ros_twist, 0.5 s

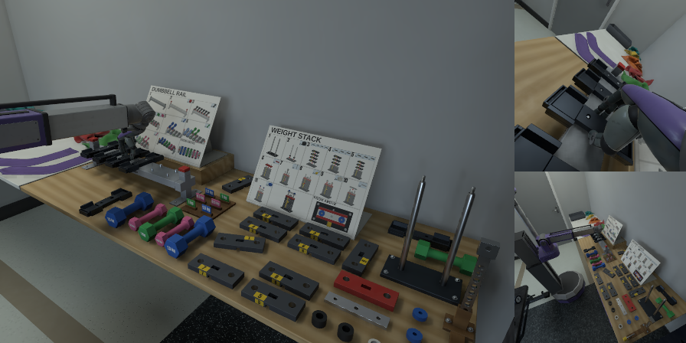R 768 50 99, -2 1 -100, 10 100 1, 28, tips 14 25 122, 24 67 123, 6 68 123, -8 29 64, -17 31 56. Base. Camera -146 -1029 630, 81 42 -41, 47 -88 2

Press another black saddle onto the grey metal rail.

twist: {linear: {x: -0.002, y: 0.000, z: -0.001}, angular: {x: 0.00, y: 0.00, z: 0.00}}
gripper: {position: 0.013}
thumb: {thumb_x: 0.000, thumb_y: 0.000, thumb_z: 0.000}
index: {index_x: 0.000, index_y: 0.000, index_z: 0.000}
middle: {middle_x: 0.000, middle_y: 0.000, middle_z: 0.000}
ring: {ring_x: 0.000, ring_y: 0.000, ring_z: 0.000}
little: {little_x: 0.000, little_y: 0.000, little_z: 0.000}
cmd_vel: {linear: {x: 0.000, y: 0.000}, angular: {z: 0.000}}
